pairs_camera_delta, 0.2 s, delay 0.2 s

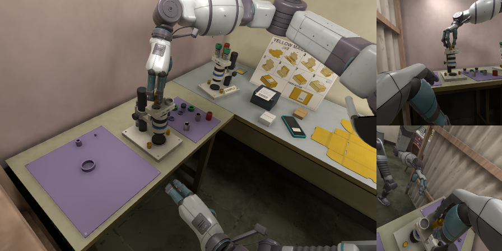R -101 -109 722, -16 75 65, -18 62 -76, 28, tips 22 34 154, 34 82 155, 9 83 154. L 9 235 660, -15 10 98, 71 70 4, 119, tips 21 14 152, 30 -130 154, 6 -130 154. Base. Camera 636, 13 -75 -65

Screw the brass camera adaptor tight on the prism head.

R: position x=+0 y=+1 z=+0 rotation rx=+1.2 ry=-7.7 rz=-7.1 grip=-1 thumb thumb_x=+0 thumb_y=+0 thumb_z=+0 index index_x=+0 index_y=+0 index_z=+0 middle middle_x=+0 middle_y=+1 middle_z=+0 | L: position x=+0 y=+0 z=+0 rotation rx=+0.0 ry=+0.0 rz=+0.0 thumb thumb_x=+0 thumb_y=+0 thumb_z=+0 index index_x=+0 index_y=+0 index_z=+0 middle middle_x=+0 middle_y=+0 middle_z=+0 | base forward=+0 left=+0 turn_left=+0.0
